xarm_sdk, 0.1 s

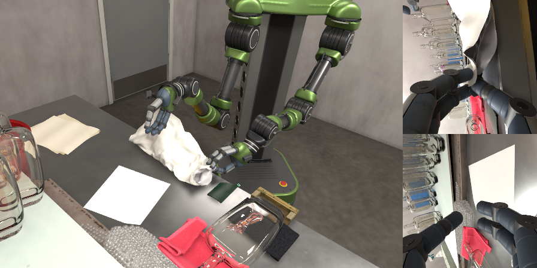R 569 -608 911, 72 -47 -51, -43 28 -86, 17, tips 0 -17 145, 12 17 147, -12 16 147. L 616 -405 794, 42 -91 -6, 17 14 -98, 0, tips 0 9 145, 12 -4 146, -12 -2 147. Camera 1350 -570 1403, -83 13 -55, 11 99 7
right.set_servo_cartesian([568.6, -607.5, 910.9, -120.9, 0.1, -123.3])
right.set_gripper_position(112)
right.move_thumb(0.0, -17.4, 145.4)
right.move_index(11.5, 16.7, 147.1)
right.move_middle(-11.5, 16.0, 146.6)
left.set_servo_cartesian([616.3, -404.8, 794.1, -93.3, 12.0, -155.8])
left.set_gripper_position(0)
left.move_thumb(0.0, 8.8, 145.5)
left.move_index(11.5, -4.4, 146.4)
left.move_middle(-11.5, -2.0, 146.9)

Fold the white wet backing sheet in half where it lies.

right.set_servo_cartesian([521.3, -650.5, 913.1, -120.9, -0.2, -129.3])
right.set_gripper_position(113)
right.move_thumb(0.0, -16.7, 145.4)
right.move_index(11.5, 16.6, 147.1)
right.move_middle(-11.5, 16.5, 146.5)
left.set_servo_cartesian([616.5, -404.7, 794.0, -93.3, 12.0, -155.8])
left.move_thumb(0.0, -9.0, 136.2)
left.move_index(11.5, 8.7, 140.0)
left.move_middle(-11.5, 12.2, 139.4)
